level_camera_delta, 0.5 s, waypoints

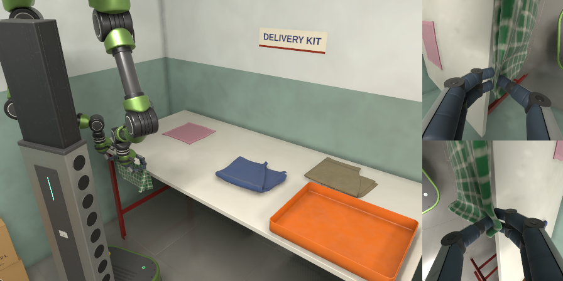R -371 825 1427, 42 77 47, 51 -63 58, 0, tips 0 -6 143, 12 8 145, -12 7 146. L -526 823 1565, 42 77 48, -51 63 -58, 1, tips 0 14 144, 12 -5 146, -12 -4 146. Base. Camera 1704, -1 43 90, 100 2 0

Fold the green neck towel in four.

R503505503498500501500t500521487i500483492m500480490 L502506502498500501499t500477487i500518490m500519490 B500500500
